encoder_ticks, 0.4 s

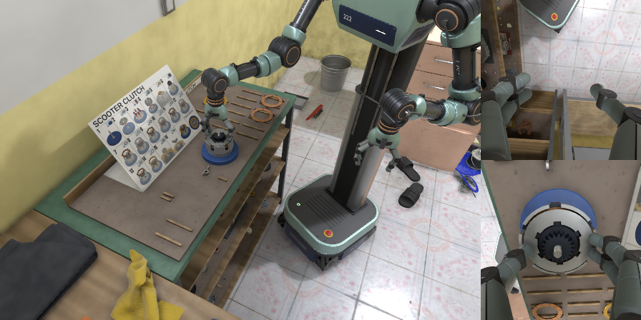R joints 34 -5 61 -5 -95 64, 595 -195 107, 0 -1 -100, 47 -88 1, 72, tips 0 -46 145, 12 44 147, -12 44 147. L joints -21 21 136 21 -112 -43, 289 278 159, 0 -1 -100, -51 86 -1, 78, tips 0 48 145, 12 -47 147, -12 -47 147. Torso joints 891. Base. Camera 1068 651 940, -39 -58 -71, -82 57 -1
2439,1991,2741,1995,967,2778,72,0,-46,145,12,44,147,-12,44,147,1812,2284,3595,2290,772,1555,78,0,48,145,12,-47,147,-12,-47,147,891,0,0,2048

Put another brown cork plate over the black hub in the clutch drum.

2439,1991,2747,1995,961,2778,78,0,-48,145,12,47,147,-12,47,147,1812,2284,3595,2290,772,1555,79,0,48,145,12,-48,147,-12,-48,147,891,0,0,2048
